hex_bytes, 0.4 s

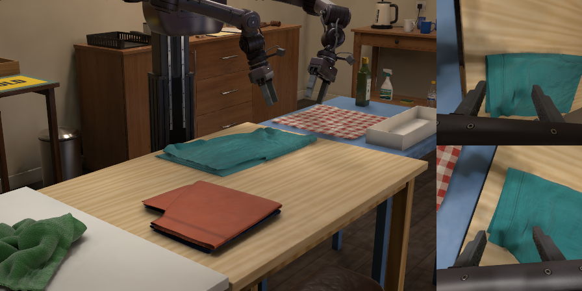R 180 455 1923, 34 93 -17, -31 -6 -95, 68. L 316 434 1881, -31 89 -34, -59 -47 -66, 67. Base. Camera 582, 0 30 95, 100 1 0

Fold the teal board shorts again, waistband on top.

7B070B8E0723823A2761A7F4835958A638047F5645800800800
